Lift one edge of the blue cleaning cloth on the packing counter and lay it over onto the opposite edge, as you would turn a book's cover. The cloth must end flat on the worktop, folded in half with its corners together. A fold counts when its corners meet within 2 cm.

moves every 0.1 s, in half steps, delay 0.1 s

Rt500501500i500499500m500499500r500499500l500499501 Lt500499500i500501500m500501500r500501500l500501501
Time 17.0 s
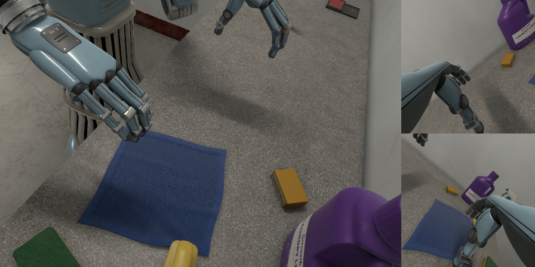C551 R477586329500600500591500459108t516523626i525655627m507655627r489656622l472656603e376572356 L541579386500600500409500541108t516477626i525345627m506345627r489344622l472344603e501592447

R499502496500498500500t500508502i500488500m500488500r500488500l501493503 L490502496500502500500t500492502i500512500m500512500r500512500l500507503
R496506487500496500500t500510502l500491503 L475506486499504501500t500490502l500509503e496502499
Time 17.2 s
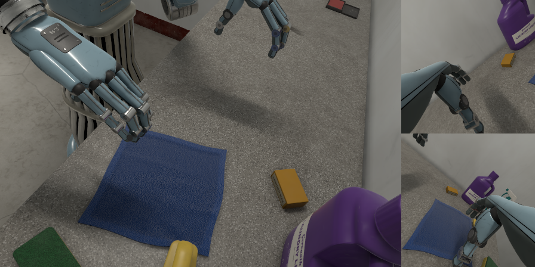C551 R477586329500600500592500460108t516525627i525652628m507652627r489653623l472654605e376572356 L540579386500600500409500541108t516475627i525348628m506348627r489347623l472347605e501593447

R493512476500494500500t500511500i500488500m500488500r500488500l500490501 L455512472497506500500t500489500i500512500m500512500r500512500l500512501e493504499
R492518466500492500500t500511500i500488500m500488500r500488500l500489500 L439518462496508501500t500489499i500512500m500512500r500512500l500511499e490504499
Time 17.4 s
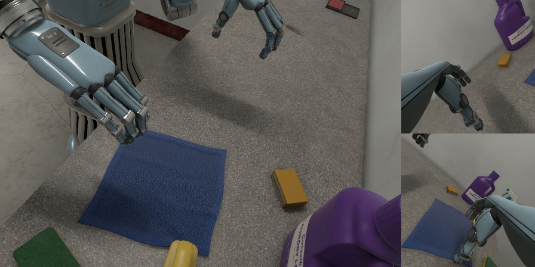C551 R477587326500600500593500462094t516532628i525643627m506643627r489644622l472646607e376573356 L536580383500600499410500543095t516468628i525357627m506357627r489356622l472355607e500593447

R492522460500492500500t500511499i500488500m500488500r500488500l500489500 L428522456497510503500t500489499i500512500m500512500r500512500l500511499e496502499
R490524459500490500500t500507500i500488500m500488500r500488500l500489500 L421526452497512503500t500493500i500512500m500512500r500512500l500511500e504496499
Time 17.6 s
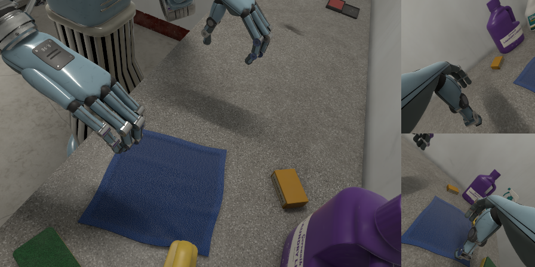C551 R476590322500600500594500465081t516538629i525635627m506635627r489635622l473638607e376574357 L527583378499600498411500547080t516462629i525365627m506365627r489364622l472362606e500593446

R490528459500490500500i500488500m500488500r500488500l500489499 L419530450496514504500i500512500m500512500r500512500l500512500e511492500
R490530459499490499500t500504499i500488500m500488500r500488500l500489499 L418532452496514504500t500495499i500512500m500512500r500512500l500512500e514486497
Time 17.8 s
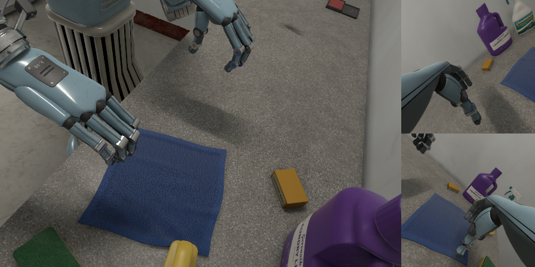C551 R474593317500600501595500469070t516542628i525628627m506628627r489629622l473631607e376575357 L518586372498600497414500551070t516458628i525372627m506372627r489371622l472370606e501592446

R492532460499488499500t500509500i500488500m500488500r500488500l500489500 L419534453496512504500t500492500i500512500m500512500r500512500l500512500e514482494
R490534462499488501500t500512500i500489500m500488500r500489500l500489500 L421538452496512504500t500488500i500511500m500512500r500511500l500510500e513480490
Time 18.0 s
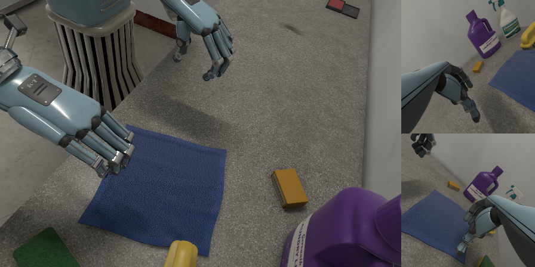C551 R473597313500600500597500474060t516544628i525620627m506620627r489621622l473624606e377576357 L509590367497600495416500555059t516455628i525380627m506380627r489379622l472378606e502590445

R492536463499490501500t500511500i500495500m500495500r500495500l500495500 L424540452496514504500t500488500i500505500m500505500r500505500l500505500e510476487
R493538467500492500500t500512499i500496500m500496500r500496500l500495500 L425544453496512504500t500488499i500504500m500504500r500504500l500503500e507474484
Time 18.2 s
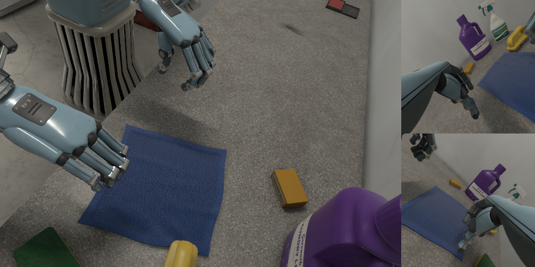C551 R472601308500600500598500478045t516553628i525614627m506614627r489615622l473618606e379577356 L501595361496600494419500559045t516447628i525386627m506386627r489385622l472383606e503588444

R493540470500494500500t500512499i500498500 L425550456497508503500t500488499m500502500e501470479
R493544473t500501500i500499500m500499500 L429556457t500499500m500501500e493466470
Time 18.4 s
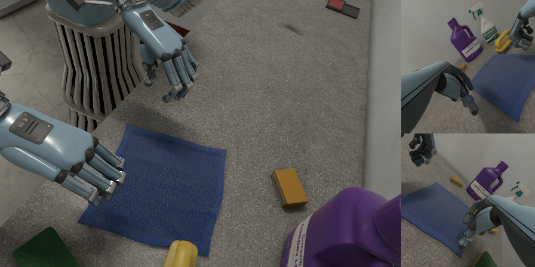C551 R472605305500600501598500481037t516560627i525613627m506613627r489614622l473616606e380578356 L492601356495600494421500561037t516440627i525387627m506387627r489386622l472384606e503584441

R494542477t500503500i500496499m500497499 L439556462t500495500i500506499m500504499e487466470
R494536483t500504499i500499500m500499500 L451554470t500498500i500501500m500501500e487470476
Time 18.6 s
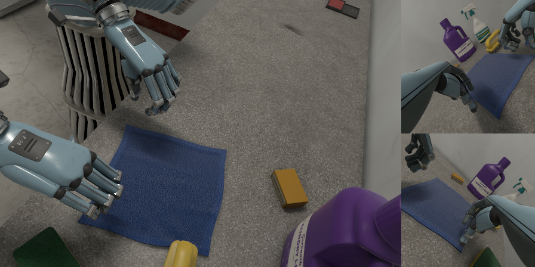C551 R471611302500600501598500481037t516559627i525612627m506613627r489613622l473616606e381580356 L485607352495600494421500561035t516440627i525388627m506388627r489386622l472384606e501580438

R497528489t500507500i500497500m500499500 L465546479t500491499i500504500m500502500e490476482
R500522494t500511499i499494500m500497500 L479536487t500497499i500497500m500499500e496482487
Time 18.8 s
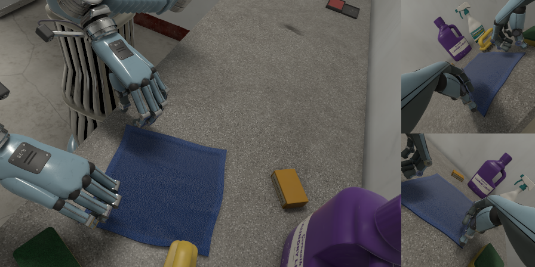C551 R471614301500600501598500481031t516564627i525611627m506612627r489613622l473616606e382582356 L481613349495600494421500561030t516436627i525390627m506389627r489387622l472384606e500578435

R501512499t500502500i500501500m500501500 L487520493t500498500i500501500m500501500e499488493
Rm500501500 L496506499t500501500i500497500m500499500e501494499
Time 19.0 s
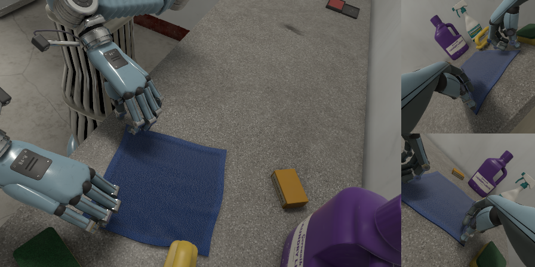C551 R471616300500600500598500481023t516569627i524608627m506610627r489613622l473616606e383582356 L480615348495600493421500561028t516434627i525389627m506389627r489387622l472384606e499576434

R499498501
Rt500498500
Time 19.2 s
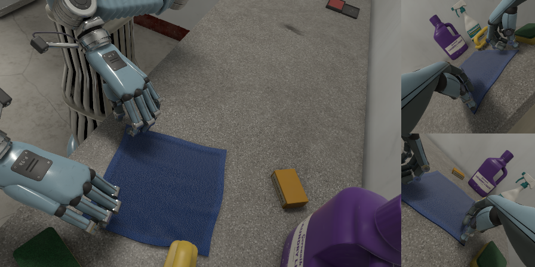C551 R471616300500600500598500481029t516567627i525612627m506612627r489613622l473616606e382582356 L479616348495600493421500562029t516434627i525388627m506388627r489387622l472384606e499576434

hold
R499504499 L500504503
R499510496 L499510504e504498501
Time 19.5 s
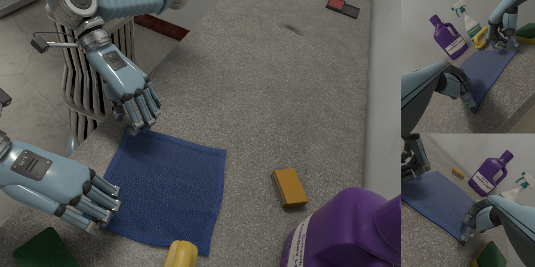C551 R471616300500600500598500481030t516566627i525612627m506612627r489613622l473616606e382583356 L479616348495600493421500562030t516434627i525388627m506388627r489387622l472384606e499576434

R500516494 L499518504e506494500
R500522497500498500500 L500524503500498500500e503494500
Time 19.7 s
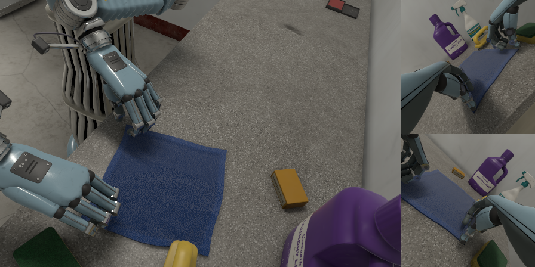C551 R470618299500600500598500481030t516566627i525612627m506612627r489613622l473616606e383583356 L479618349495600493421500562030t516434627i525388627m506388627r489387622l472384606e500576434

R500524500 L500522503e501496499
R499520501 L499518501e501494499
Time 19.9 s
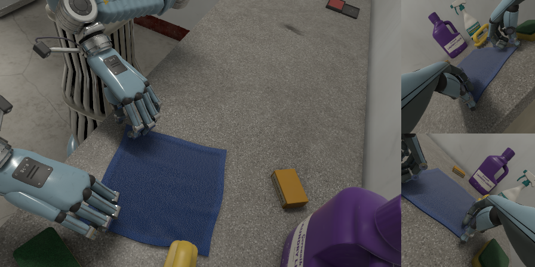C551 R470620299500600501598500481030t516566627i525612627m506612627r489613622l473616606e384584357 L479620349495600493421500561030t516434627i525388627m506388627r489387622l472384606e500575434

R499514501 L500514500e503490497
R500508500 L501508501e503490497
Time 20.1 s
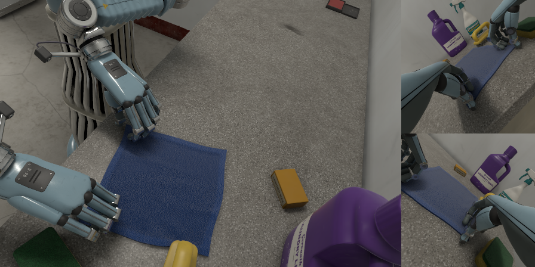C551 R470622299500600501598500481030t516566627i525612627m506612627r489613622l473616606e384585357 L479622349495600493421500561030t516434627i525388627m506388627r489387622l472384606e500574434

R500506500 L500506503e504494499
Lm500499501
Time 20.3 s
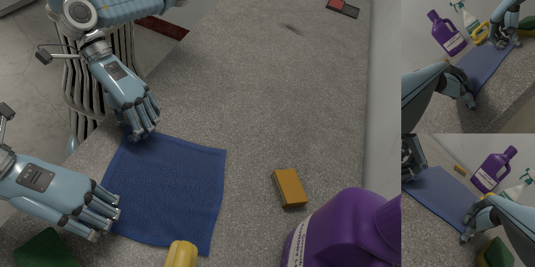C551 R470622299500600500598500481030t516566627i525612627m506612627r489613622l473616606e384585357 L479622349495600493421500561030t516434627i525388627m506388627r489387622l472384606e500573433

R499506501i500501501
Rm500501501
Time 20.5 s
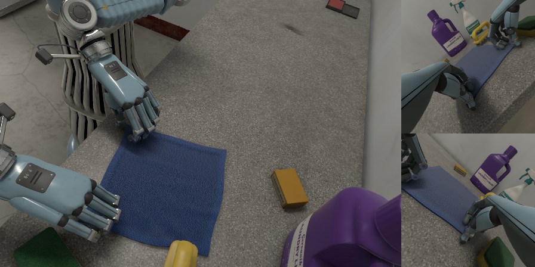C551 R470622299500600500598500481029t516566627i525612627m506612627r489613622l473616606e384586357 L479622349495600493421501561030t516434627i525387627m506388626r489387622l472384606e501573433

Ri500500501m500500501r500499500l500499500 Li500501501m500500502r500501500l500501500
R501506501t500504502i500495501m500495501r500495500l500495500 Lt500496502i500505501m500504501r500505500l500505500
L501506499i500505500e501492499
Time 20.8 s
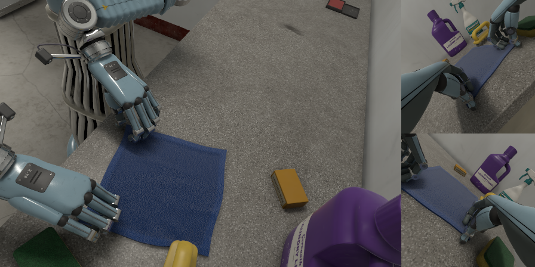C551 R470622299501600500598499481029t516566627i525611627m506612627r489613622l473615606e384586357 L479622349495600493421501561030t516434627i525388627m506388627r489387622l472384606e501573433

R501508504t500505500i500495500m500495500r500495500l500495500 Lt500495500i500505499m500505500r500505500l500505500e501492499
Rt500505498i500495500m500495500r500495500l500495500 L500506500t500495498i500505500m500505501r500505500l500505500
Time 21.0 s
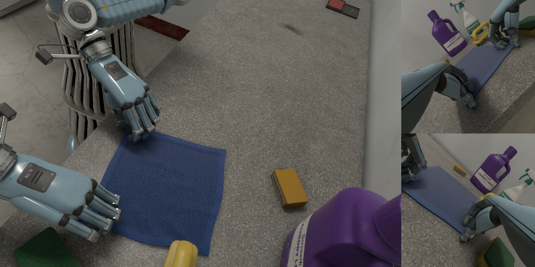C551 R471622299501600500598499481021t516570629i525608627m506608627r489609622l473611606e384586357 L480622348495600492421501561023t516430629i525391627m506391627r489391622l472388606e501572433

R499508504t500514496i500495500m500495500r500495500l500495500 Lt500485496i500505500r500505500l500505500
R499506504t500508498m500495500r500495500l500495500 Lt500491498i500505500m500504501r500505500l500505500
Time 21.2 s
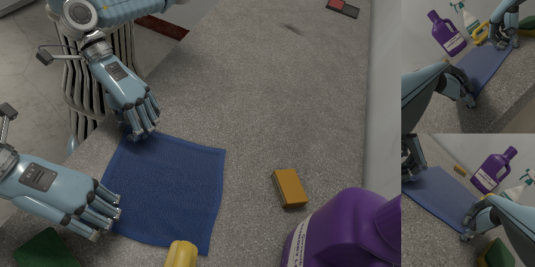C551 R471622299501600500598499481017t516572627i525605627m506605627r489606623l472608606e384586357 L480622348495600493421501561017t516428627i525394627m506394626r489394622l472391606e501572433

R497506506t500499499i500495500m500495500r500495500l500495500 L499506501t500501499i500505500m500504500r500505500l500505500
R497506506t500497501i500496501m500495501r500495500l500495500 Lt500501500i500505500m500504500r500505500l500505500
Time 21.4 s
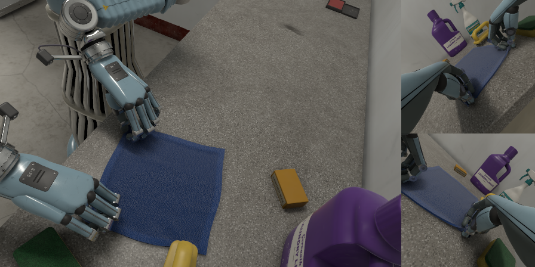C551 R471622300500600500598500481006t516581626i525603627m506602627r489603623l472605606e384586358 L480622348495600493421501561006t516419626i525397627m506396627r489396622l472394606e501572433

R500506506t500500501i500496500r500495500l500495500 Lt500497499i500505500m500504501r500505500l500505500
R499506504t500503500i500496501m500496501r500495500l500495500 Lt500502500i500505500m500504501r500505500l501505500
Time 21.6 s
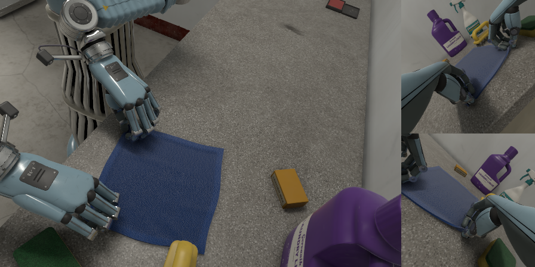C551 R471622300500600500598500481007t516576627i525600627m506599627r489600623l472602606e384586358 L480623348495600493421501561007t516422626i525400627m506398626r489400623l472397606e501572433

R499508504t500498499i500496500m500495500r500495500l500495500 Lt500504500i500505500m500504501r500505500l501506500
Rt500507498i500496500m500495500r500495500l500495500 Li500505501m500504501r500505500l500505500
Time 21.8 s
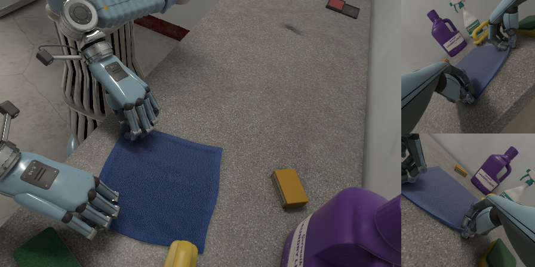C551 R471622300500600500598500481004t516578627i525598627m506598627r489597623l472599606e384586358 L480623348495600493421501561003t516421626i525402627m506401626r489403622l472401606e501572433

R497508503t500506498i500495500m500495500r500495500l500495500 Lt500497500i500505500m500504501r500505500l500505500
Rt500502500m500499500r500495500 Lt500496500i500506500m500504501r500505500l500504500
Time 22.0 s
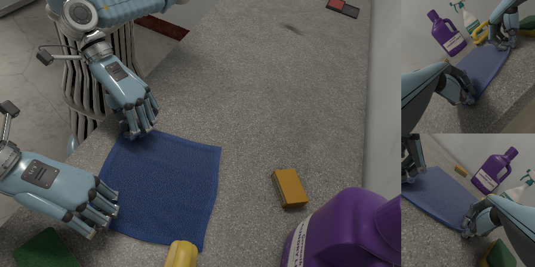C551 R471622301500600500598500481002t516578627i525596627m506596627r489594622l472596606e384586358 L480622348495600493421501561004t516424626i525405627m506403626r489406622l472404606e501572433

R493504507t500496501i500500501r500497500 L493502507m500504501
R487500516t501509497i499496499m500497499 L489498514t500503500m500504501e506490500
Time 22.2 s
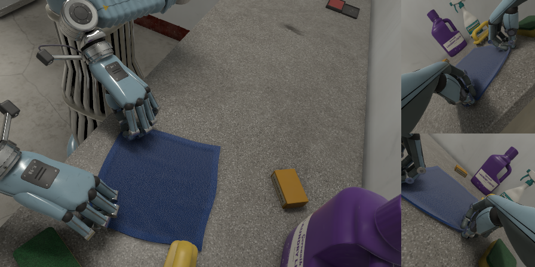C551 R471622301500600500598500481001t516577627i525594627m507596627r489591622l472594606e383586358 L480622348495600493421501561000t516422626i526408627m506405626r489409622l472407606e501572433

R479498527t502517493i498493497m500495498 L482496527t500502500m500504501e510482499
R472496537t502522491i498490496m499493498 L473496538t500493498i499502500m500504500e510478496
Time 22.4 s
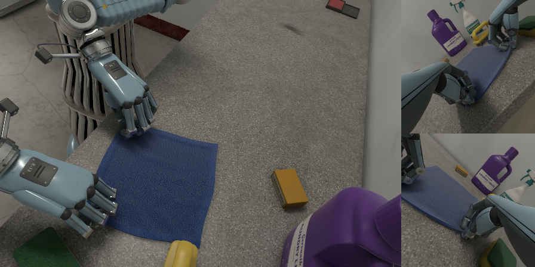C551 R470622303500600500598500481000t516578627i525594627m507595627r489590622l472593606e380585360 L478622350495600493421500561000t516423626i526409627m506407627r489410622l472407606e502570433

R473496538t502519492 L470496538t500501500e506478494
R477498531 L477498531e503474492
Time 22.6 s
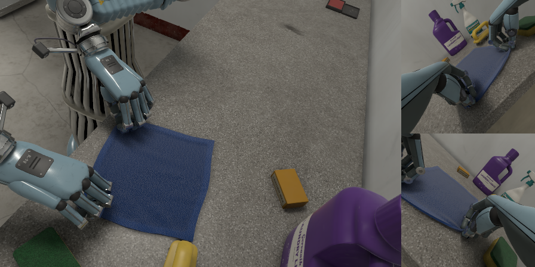C551 R466622307500600500598500481000t516580626i525594627m506596627r489590622l472593606e376586364 L475622355495600493421500561000t516422626i525410627m507408628r489410622l472407606e503567432

R486498520 L486500520t500499499i499503499m500504499e501478493
Lt501491496i498507497m499505498
